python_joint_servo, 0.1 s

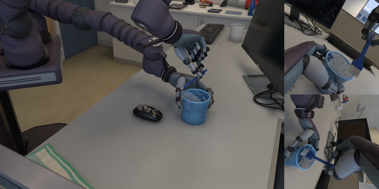R joints 36 20 4 90 42 30 -133, 607 -551 185, 46 -38 -80, 67 74 3, 0, tips 16 31 139, 16 52 140, 7 37 66, -9 37 58, -23 36 52. L joints -42 104 13 17 46 6 -1, 612 -530 58, -13 -92 -38, -99 14 0, 82, tips 15 7 140, 21 -90 141, 4 -91 141, -12 -89 136, -28 -89 121. Torso joints 469. Camera 250 -1169 510, 23 83 -50, 96 -27 0
right.servo_j([0.637, 0.343, 0.063, 1.565, 0.740, 0.529, -2.318])
right.gripper.move(0.000)
right.move_thumb(0.016, 0.031, 0.139)
right.move_index(0.016, 0.052, 0.140)
right.move_middle(0.007, 0.037, 0.066)
right.move_ring(-0.009, 0.037, 0.058)
right.move_little(-0.023, 0.036, 0.052)
left.servo_j([-0.733, 1.824, 0.234, 0.298, 0.803, 0.113, -0.017])
left.gripper.move(0.082)
left.move_thumb(0.015, 0.007, 0.140)
left.move_index(0.021, -0.090, 0.141)
left.move_middle(0.004, -0.091, 0.141)
left.move_ring(-0.012, -0.089, 0.136)
left.move_little(-0.028, -0.089, 0.121)
torso.move(0.469)

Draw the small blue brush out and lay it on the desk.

right.servo_j([0.669, 0.332, -0.011, 1.523, 0.624, 0.781, -2.162])
right.move_thumb(0.017, 0.040, 0.136)
right.move_index(0.016, 0.043, 0.137)
right.move_middle(0.007, 0.036, 0.066)
left.servo_j([-0.733, 1.825, 0.233, 0.296, 0.802, 0.114, -0.014])
left.gripper.move(0.068)
left.move_thumb(0.014, -0.011, 0.141)
left.move_index(0.021, -0.081, 0.140)
left.move_middle(0.004, -0.085, 0.140)
left.move_ring(-0.012, -0.087, 0.136)
